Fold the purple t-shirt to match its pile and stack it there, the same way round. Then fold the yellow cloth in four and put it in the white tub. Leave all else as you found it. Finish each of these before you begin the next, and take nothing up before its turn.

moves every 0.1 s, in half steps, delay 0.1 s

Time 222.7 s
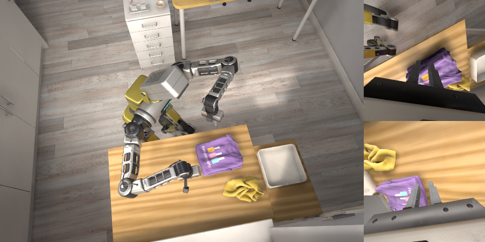C566 R500829317525597505405526482022e421803298 L530826391513598489586483451022e553786461

R510500501e507494500 L500500500500496500500
R519500500503498501497e514492500 L502500499498494501500
R529500500504496499500 L502500499498492501500
R536502500504498499500 L502500499498488501500
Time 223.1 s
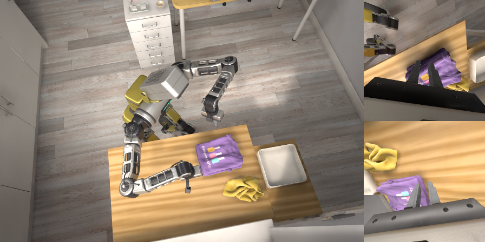C566 R505829317525597507405526482019e424802298 L530826391513598488588483456022e553786461

R540502500504498499500 L501500497496486501500
R546504501506496498497 L501500497496484501497
R552504502509494499500 L503502498497482502500
R556506502509494499497 L503502498497480502500
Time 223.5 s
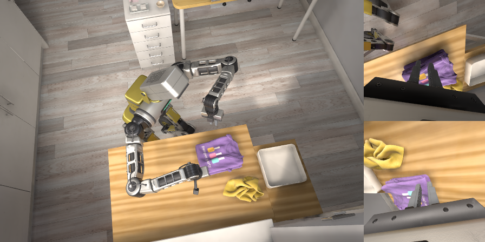C566 R513829317525596512406527480016e433802299 L530826390514598487593483466019e553786461

R560508501509494499500 L503502498494476502500
R563508502509494499497 L504502495494474502497
R566510502511494498500 L506502494494472502500
R566514502513494498500 L506502494494470502500
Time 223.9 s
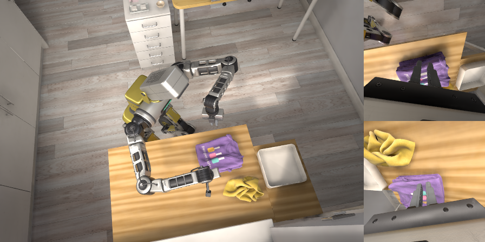C566 R527831318525595521407529478010e446803302 L531827390515598486598483486016e553786461

R560516504512492500500 L506504494494470502500e498492501
R555518504511492498496 L507504493492470503497
R551518505512492497500 L507504493492470503500
R545518504513492498495 L507506493493470504500
